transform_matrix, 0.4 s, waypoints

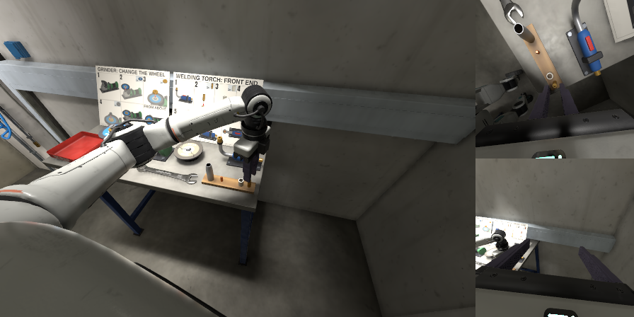R 404 -245 468, 88 37 -29, 37 -93 -9, 128. L 504 156 78, 0 1 -100, 99 -14 0, 26. Base. Head 25 43. Camera 145 35 510, 66 31 -69, 42 -91 0
right matrix: 0.301 0.366 0.880 0.404 0.030 -0.927 0.375 -0.245 0.953 -0.086 -0.290 0.468; gripper: 0.128
left matrix: 0.139 0.990 0.000 0.504 0.990 -0.139 0.006 0.156 0.006 -0.001 -1.000 0.078; gripper: 0.026
base: 0.000 0.000 0.000
head: 0.434 0.758

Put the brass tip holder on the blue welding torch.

right matrix: 0.301 0.366 0.880 0.405 0.030 -0.927 0.375 -0.245 0.953 -0.086 -0.290 0.468
left matrix: 0.142 0.990 0.002 0.505 0.990 -0.142 0.005 0.157 0.005 0.001 -1.000 0.035
head: 0.433 0.757
